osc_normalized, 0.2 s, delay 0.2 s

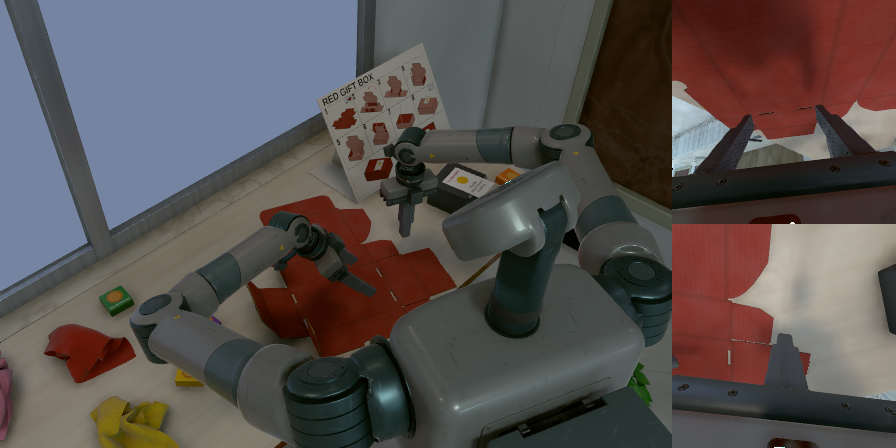R 712 -212 51, 0 0 -100, -1 -100 0, 0. L 608 -46 61, -1 -63 -78, 100 0 0, 96. Base. Camera -373 414 1233, 68 -28 -68, -38 -93 0

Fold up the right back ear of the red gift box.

[0.000, 0.015, -0.100, -0.005, -0.014, 0.000, 0.99, -0.001, -0.004, -0.112, 0.000, 0.000, 0.000, -0.50, 0.000, 0.000, 0.000]
